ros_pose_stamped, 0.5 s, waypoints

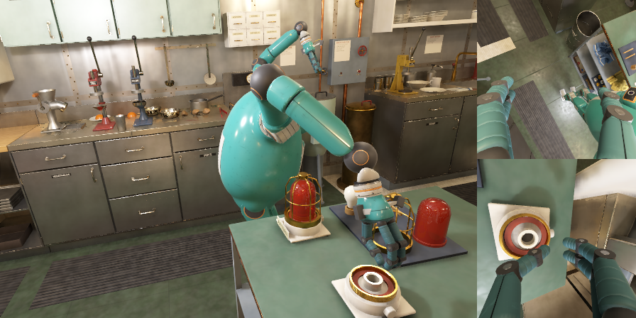R 190 -761 140, 16 -42 -89, 30 -84 45, 19, tips 0 -19 145, 12 18 147, -12 18 147. L 310 423 438, 34 -28 -90, -29 -94 18, 126, tips 0 75 145, 12 -74 147, -12 -74 147. Base. Camera -107 -1308 617, -2 93 -37, 100 0 -6
right_pose: {position: {x: 0.1901, y: -0.7612, z: 0.1399}, orientation: {x: 0.958, y: 0.165, z: 0.044, w: 0.228}}
right_gripper: {position: 0.0192}
right_thumb: {thumb_x: 0.0000, thumb_y: -0.0186, thumb_z: 0.1455}
right_index: {index_x: 0.0115, index_y: 0.0177, index_z: 0.1466}
right_middle: {middle_x: -0.0115, middle_y: 0.0177, middle_z: 0.1466}
left_pose: {position: {x: 0.3097, y: 0.4234, z: 0.4379}, orientation: {x: 0.966, y: -0.125, z: 0.191, w: 0.119}}
left_gripper: {position: 0.1261}
left_thumb: {thumb_x: 0.0000, thumb_y: 0.0751, thumb_z: 0.1454}
left_index: {index_x: 0.0115, index_y: -0.0741, index_z: 0.1465}
left_middle: {middle_x: -0.0115, middle_y: -0.0741, middle_z: 0.1465}
base: {forward: 0.0000, left: 0.0000, turn_left: 0.000}

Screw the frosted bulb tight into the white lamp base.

right_pose: {position: {x: 0.2228, y: -0.5891, z: 0.1808}, orientation: {x: 0.962, y: 0.222, z: 0.048, w: 0.154}}
right_gripper: {position: 0.0775}
right_thumb: {thumb_x: 0.0000, thumb_y: -0.0477, thumb_z: 0.1457}
right_index: {index_x: 0.0115, index_y: 0.0467, index_z: 0.1468}
right_middle: {middle_x: -0.0115, middle_y: 0.0468, middle_z: 0.1468}
left_pose: {position: {x: 0.3097, y: 0.4234, z: 0.4378}, orientation: {x: 0.966, y: -0.125, z: 0.191, w: 0.119}}
base: {forward: -0.0001, left: 0.0001, turn_left: 0.000}
